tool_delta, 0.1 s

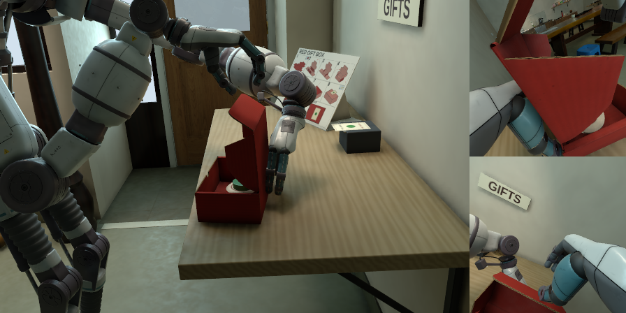R 7 192 977, 38 92 7, 91 -37 -16, 45, tips 21 25 153, 29 91 154, 6 91 154. L 75 468 1029, -18 98 3, 17 0 99, 92, tips 21 -2 153, 30 -113 155, 6 -114 154. Base. Camera 517, -2 36 93, 100 7 0

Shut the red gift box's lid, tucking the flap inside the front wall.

R495521528519500502495t501505500i501497500m500499500 L501500500500500500501t500500500i500500500m500500500 B500500500
